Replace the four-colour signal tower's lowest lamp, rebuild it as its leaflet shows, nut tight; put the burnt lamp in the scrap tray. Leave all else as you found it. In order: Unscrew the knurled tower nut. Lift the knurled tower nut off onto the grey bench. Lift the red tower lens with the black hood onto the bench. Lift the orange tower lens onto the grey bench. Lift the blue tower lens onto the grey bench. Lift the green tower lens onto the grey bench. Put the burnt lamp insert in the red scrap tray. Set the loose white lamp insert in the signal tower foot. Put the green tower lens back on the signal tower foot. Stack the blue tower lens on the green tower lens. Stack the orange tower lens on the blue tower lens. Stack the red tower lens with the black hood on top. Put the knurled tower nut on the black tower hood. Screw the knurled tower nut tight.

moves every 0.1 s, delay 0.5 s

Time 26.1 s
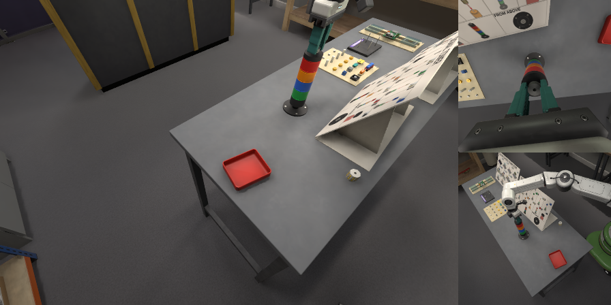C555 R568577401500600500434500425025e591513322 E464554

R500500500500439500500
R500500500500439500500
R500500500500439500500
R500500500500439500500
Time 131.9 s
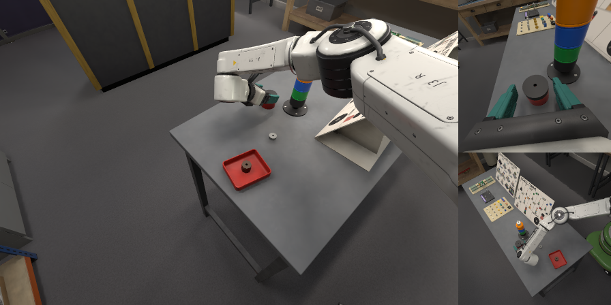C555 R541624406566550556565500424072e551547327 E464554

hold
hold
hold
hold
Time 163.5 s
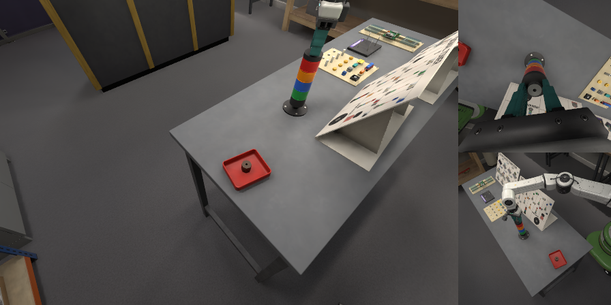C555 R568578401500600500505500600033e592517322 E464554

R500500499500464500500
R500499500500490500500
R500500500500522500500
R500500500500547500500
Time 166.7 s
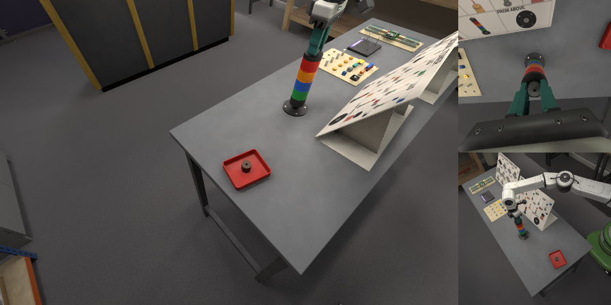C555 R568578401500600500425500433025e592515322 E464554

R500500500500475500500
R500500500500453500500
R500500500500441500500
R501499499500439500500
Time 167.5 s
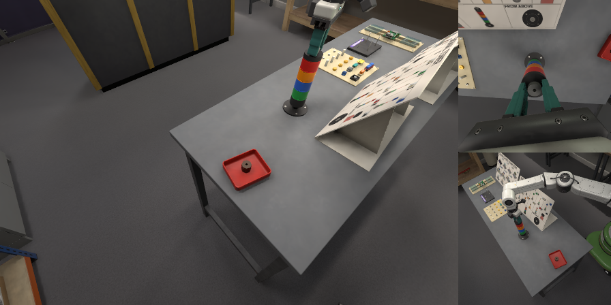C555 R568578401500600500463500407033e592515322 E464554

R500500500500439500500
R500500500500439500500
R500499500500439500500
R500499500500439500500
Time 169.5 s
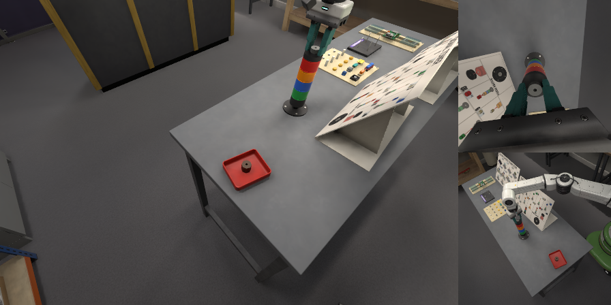C555 R568578401500600500425500566033e593518322 E464554

R501500500500558500500
R501500500500560500500
R501500500500561500500
R501500500500561500500
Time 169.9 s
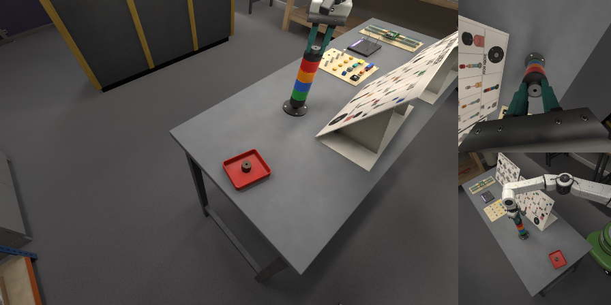C555 R568578401500600500406500534026e592519322 E464554

R501500500500560500500
R501500499500560500500
R501500499500560500500
R501500499500560499500e500494499
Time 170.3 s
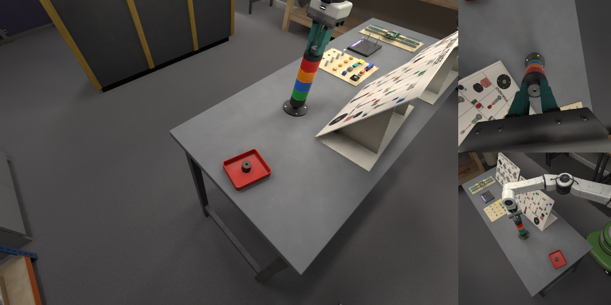C555 R568578401500600500473500596025e592518323 E464554

R501500499500561499500
R501500499500561500500
R501500499500560500500
R501500499500560500500
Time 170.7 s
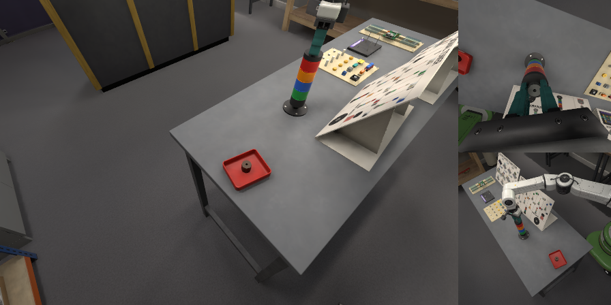C555 R568578401500600500548500588025e592518322 E464554

R501500499500560500500
R501500499499560500500
R500500499499560500500
R500500499500561500500
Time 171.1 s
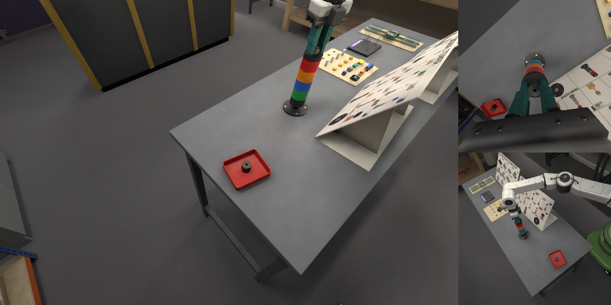C555 R568578402500600500600500507025e592516322 E464554

R500500499500561500500
R500500499500560500500
R500500499500560500500
R500500499500560500500
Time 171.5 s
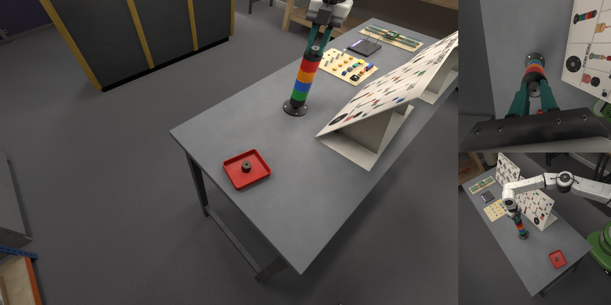C555 R568578402500600500576500436025e592516322 E464554

R500500499500561500500
R500500500500557500500
R500500500500536500500
R500500500500514500500
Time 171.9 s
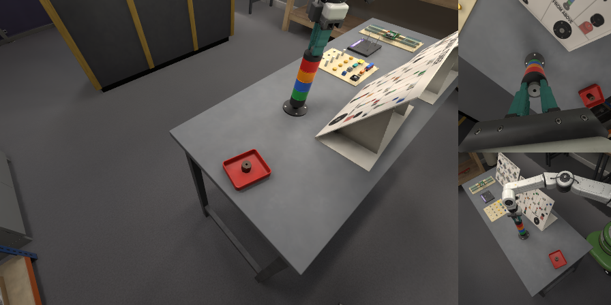C555 R568578401500600500487500401025e592515322 E464554

hold
hold
hold
hold
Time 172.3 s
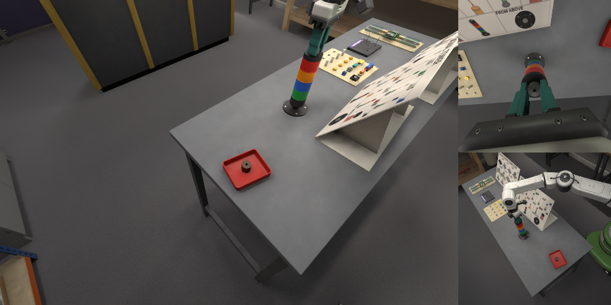C555 R568578401500600500426500433025e592514322 E464554

R500500500500507500500
R500500500500512500500
R500500500500515500500
R500500500500514500500
R500500500500509500500
hold
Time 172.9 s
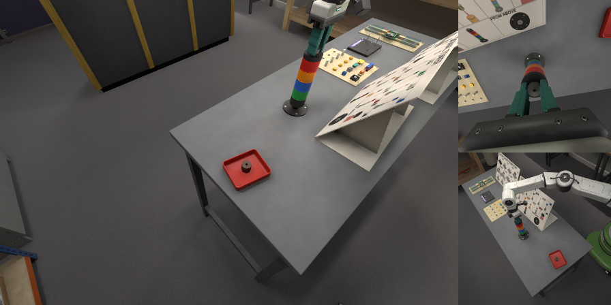C555 R568578401500600500422500437025e592514322 E464554

hold
hold
hold
hold
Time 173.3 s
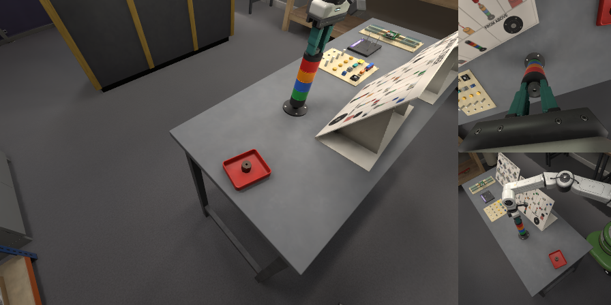C555 R568578401500600500412500452025e591514322 E464554

R501500500500501500500
hold
hold
R500500500500501500517
R500500500500500500500
hold
R501500500500501500500
R500500499
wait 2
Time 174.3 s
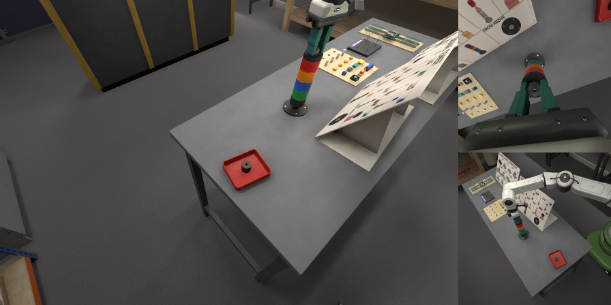C555 R568578401500600500411500454025e591514322 E464554

hold
hold
hold
R500495500500497500540
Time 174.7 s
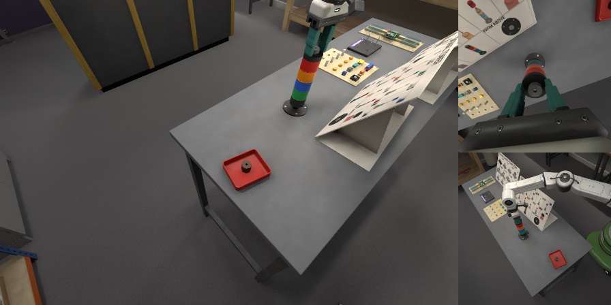C555 R568578401500600500411500455042e592514322 E464554

R500490500500494500540
R500480500500489500540
R500472500500484500540
R500464500500482500540
R500461500500483500540
R500461500500485500500
R500466499500487500500
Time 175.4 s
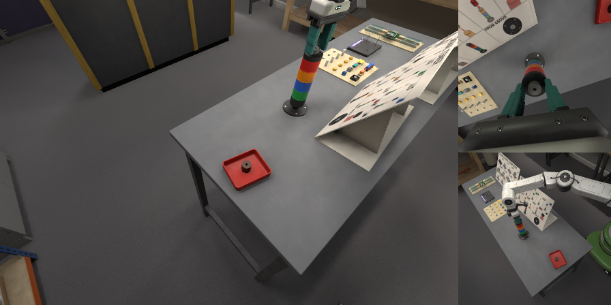C555 R568576401500600500414500450042e591512322 E464554

R500476499500491500500
R500485500500494500500
R500493500
hold
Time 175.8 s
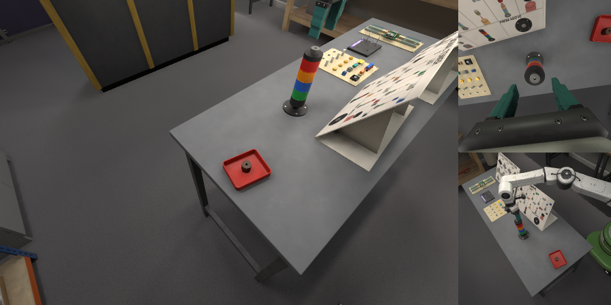C555 R568560401500600500429500430077e589505322 E464554

hold
hold
hold
hold
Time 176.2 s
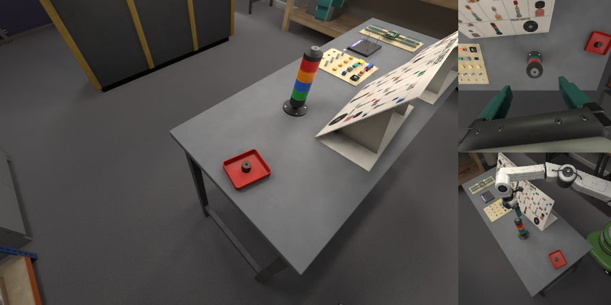C555 R568551401500600500438500421094e587502321 E464554

hold
hold
hold
hold
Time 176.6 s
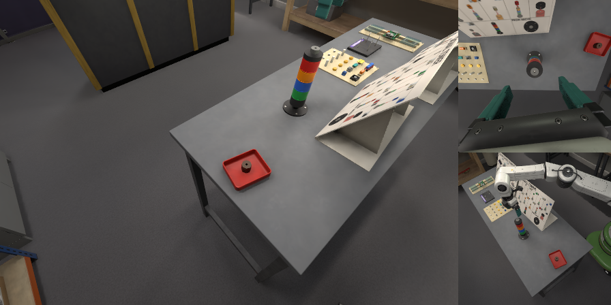C555 R568551401500600500438500421094e587502321 E464554

hold
hold
hold
hold
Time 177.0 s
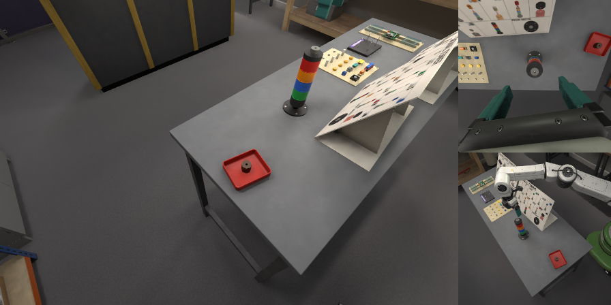C555 R568551401500600500438500422094e587502321 E464554

done
